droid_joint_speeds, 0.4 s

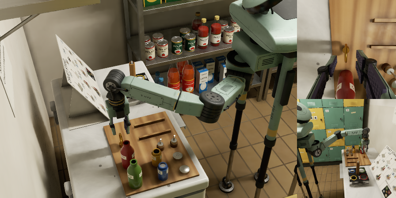R joints -47 104 80 79 78 102 56, 797 65 111, 0 0 -100, -100 0 0, 42. Torso joints 610. Camera 982 1162 1181, -21 -74 -64, -95 31 -4

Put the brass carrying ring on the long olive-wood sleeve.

[-0.01, -0.07, 0.05, 0.04, 0.05, -0.07, -0.01, 0.65, 0.000]
